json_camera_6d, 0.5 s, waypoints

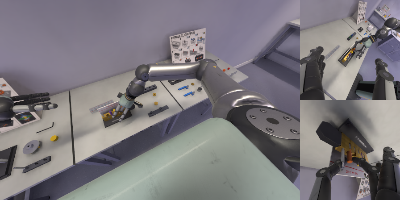R -184 46 646, -52 44 73, -16 79 -59, 9, tips 0 -15 144, 23 87 141, 0 11 146, -23 78 145. L -421 10 414, 62 -17 76, 78 18 -60, 126, tips 0 76 145, 23 -74 147, 0 -74 147, -23 -74 147. Base. Camera 653, 0 -58 -82
{"right": {"position": [-0.184, 0.046, 0.646], "rotation": [0.842, 0.421, 0.338, -0.159, 0.792, -0.590], "gripper": 0.009, "thumb": [0.000, -0.015, 0.144], "index": [0.023, 0.087, 0.141], "middle": [0.000, 0.011, 0.146], "ring": [-0.023, 0.078, 0.145]}, "left": {"position": [-0.421, 0.010, 0.414], "rotation": [0.035, -0.969, -0.246, 0.781, 0.180, -0.598], "gripper": 0.126, "thumb": [0.000, 0.076, 0.145], "index": [0.023, -0.074, 0.147], "middle": [0.000, -0.074, 0.147], "ring": [-0.023, -0.074, 0.147]}, "base": [0.000, 0.000, 0.000]}

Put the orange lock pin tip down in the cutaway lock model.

{"right": {"position": [-0.184, 0.046, 0.646], "rotation": [0.841, 0.422, 0.339, -0.159, 0.792, -0.590], "gripper": 0.011, "thumb": [0.000, -0.016, 0.144], "index": [0.023, 0.087, 0.141], "middle": [0.000, 0.013, 0.146], "ring": [-0.023, 0.078, 0.145]}, "left": {"position": [-0.421, 0.010, 0.413], "rotation": [0.035, -0.969, -0.246, 0.781, 0.180, -0.598], "gripper": 0.126, "thumb": [0.000, 0.076, 0.145], "index": [0.023, -0.074, 0.147], "middle": [0.000, -0.074, 0.147], "ring": [-0.023, -0.074, 0.147]}, "base": [0.000, 0.000, 0.000]}
